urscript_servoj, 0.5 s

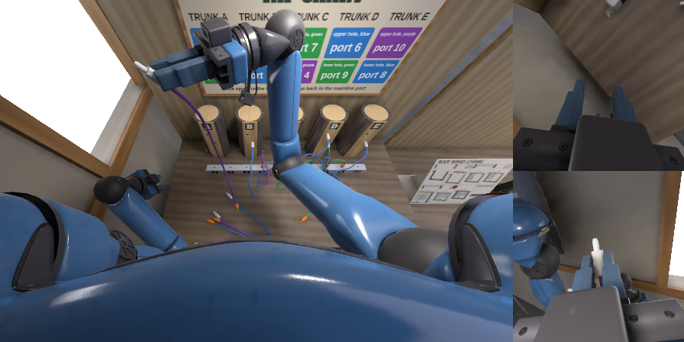R joints -24 48 117 97 -92 -15, 347 142 1575, -51 86 0, 86 51 0, 14. L joints 42 -8 140 19 -108 -90, 373 382 1119, 49 1 -87, -74 -53 -42, 36. Torso joints 831. Base. Head 0 62. Camera 95 0 1738, 47 0 -88, 0 -100 0
servoj([-0.4104, 0.8358, 2.0351, 1.6861, -1.6045, -0.2662]) # right
rq_move(216) # right
servoj([0.7273, -0.1440, 2.4426, 0.3392, -1.8805, -1.5660]) # left
rq_move(157) # left
set_torso([0.831])
set_base([0.000, 0.000, 0.0000])
set_head([0.0004, 1.0813])

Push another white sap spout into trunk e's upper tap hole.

servoj([-0.4087, 0.9043, 2.0141, 1.6902, -1.5961, -0.2182]) # right
rq_move(255) # right
servoj([0.7260, -0.1443, 2.4440, 0.3386, -1.8812, -1.5648]) # left
set_base([0.000, 0.000, -0.0001])
